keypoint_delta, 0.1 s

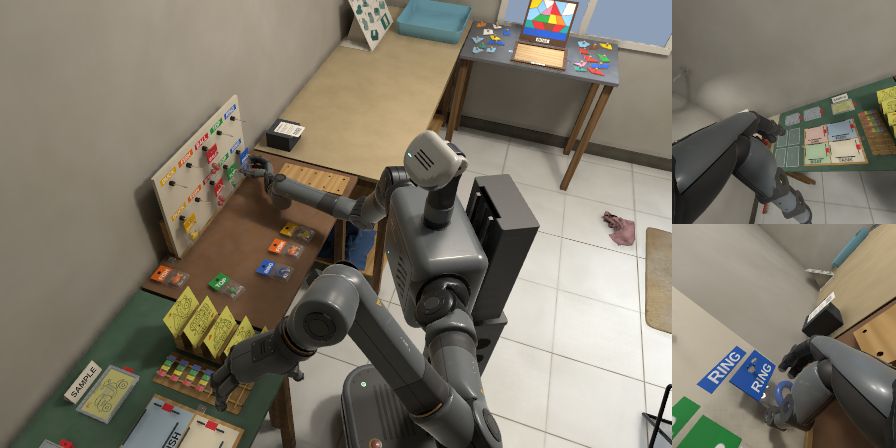R -323 1225 1511, -93 1 36, 36 0 93, 54, tips 17 9 123, 26 79 124, 6 80 125, -15 79 121. L -110 743 379, 0 100 0, 99 0 15, 96, tips 17 13 122, 29 -106 123, 6 -107 125, -18 -107 121. Base. Camera 2098, 1 71 70, 100 -1 0

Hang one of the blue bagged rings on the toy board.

R500501500505500513494500486t501502500i500498500m500498500r500499500 L500500500
